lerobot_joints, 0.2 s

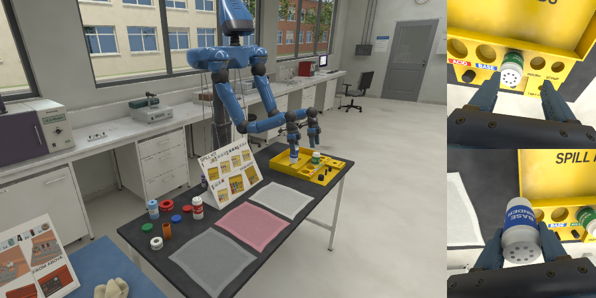R joints -18 21 94 -2 -102 9, 570 -61 183, 21 3 -98, -15 99 0, 52. L joints -7 22 89 -1 -99 7, 604 158 167, 21 0 -98, 0 100 0, 66. Torso joints 817. Base. Camera 1233 -1433 832, -63 67 -39, 74 67 -3
{"right_j1.pos": -18.4, "right_j2.pos": 20.5, "right_j3.pos": 93.9, "right_j4.pos": -2.0, "right_j5.pos": -102.4, "right_j6.pos": 9.5, "right_grip.pos": 56, "left_j1.pos": -6.8, "left_j2.pos": 21.9, "left_j3.pos": 88.8, "left_j4.pos": -1.3, "left_j5.pos": -98.7, "left_j6.pos": 6.6, "left_grip.pos": 70, "t1.pos": 817.2, "forward.pos": 0.0, "left.pos": 0.0, "turn_left.pos": 0.0}

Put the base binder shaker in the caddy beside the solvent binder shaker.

{"right_j1.pos": -18.9, "right_j2.pos": 21.2, "right_j3.pos": 92.9, "right_j4.pos": -2.1, "right_j5.pos": -102.0, "right_j6.pos": 10.0, "right_grip.pos": 49, "left_j1.pos": -4.3, "left_j2.pos": 16.2, "left_j3.pos": 98.8, "left_j4.pos": -0.8, "left_j5.pos": -103.0, "left_j6.pos": 4.2, "left_grip.pos": 70, "t1.pos": 817.3, "forward.pos": 0.1, "left.pos": 0.0, "turn_left.pos": 0.0}
